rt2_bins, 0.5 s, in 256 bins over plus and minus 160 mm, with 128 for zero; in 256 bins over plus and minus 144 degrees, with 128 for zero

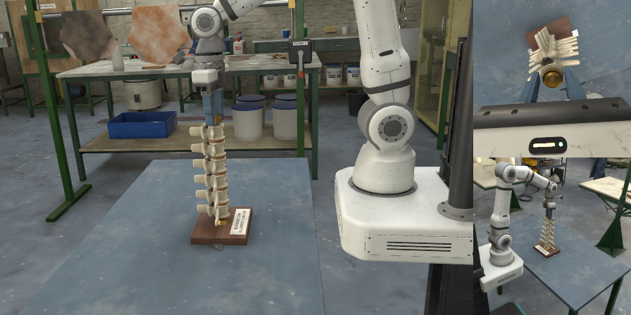R 467 38 305, -1 0 -100, -25 -97 0, 40. Base. Camera 245 1035 557, 16 -93 -33, -99 -15 -6

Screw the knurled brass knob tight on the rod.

0 128 128 128 128 128 128 194 128 128 128
